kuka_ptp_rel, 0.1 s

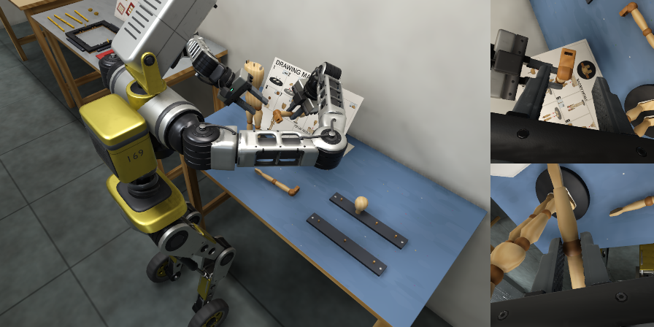R joints 84 42 -79 86 -69 82 56, 476 -128 253, -14 47 -87, -25 -87 -43, 19. L joints 84 13 -76 130 -130 86 -26, 344 -98 333, 52 -53 -68, -44 51 -74, 46. Torso joints 416. Base. Camera -257 -738 979, 45 53 -72, 75 -66 -1

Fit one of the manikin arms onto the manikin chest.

R: GRIP(0.7)
L: PTP_REL {A1 0.34, A2 -0.59, A3 -0.23, A4 -0.39, A5 -0.36, A6 0.55, A7 0.35}
